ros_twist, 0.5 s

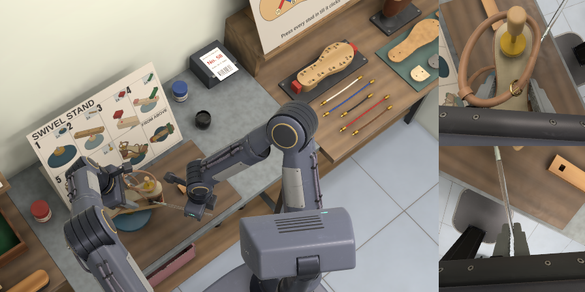R 368 -107 947, -1 0 -100, 53 -85 0, 5. L 529 11 927, -22 -45 -87, -90 44 0, 51. Base. Camera -161 325 2590, 35 -32 -88, -62 -78 4

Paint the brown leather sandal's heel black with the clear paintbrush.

right_twist: {linear: {x: -0.011, y: -0.027, z: -0.003}, angular: {x: 0.00, y: 0.00, z: 0.02}}
right_gripper: {position: 0.000}
left_twist: {linear: {x: 0.000, y: 0.000, z: 0.000}, angular: {x: 0.00, y: 0.00, z: 0.00}}
left_gripper: {position: 0.033}
cmd_vel: {linear: {x: 0.000, y: 0.000}, angular: {z: 0.000}}
